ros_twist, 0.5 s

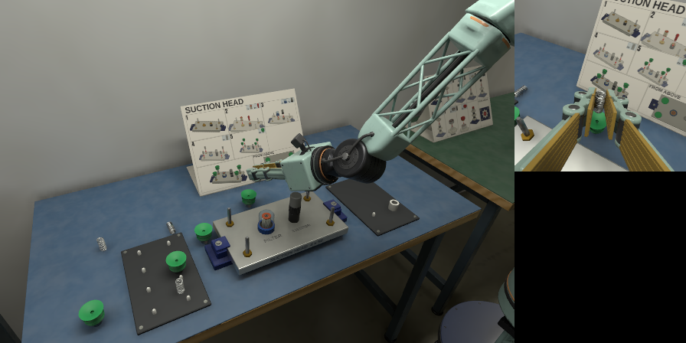R 781 -605 153, 29 -82 -49, -95 -33 -1, 16. Base. Camera 1161 93 707, -39 -72 -57, -88 47 1

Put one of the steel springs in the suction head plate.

twist: {linear: {x: -0.206, y: 0.113, z: 0.040}, angular: {x: -0.01, y: 0.01, z: 0.02}}
gripper: {position: 0.009}
cmd_vel: {linear: {x: 0.000, y: 0.000}, angular: {z: 0.000}}
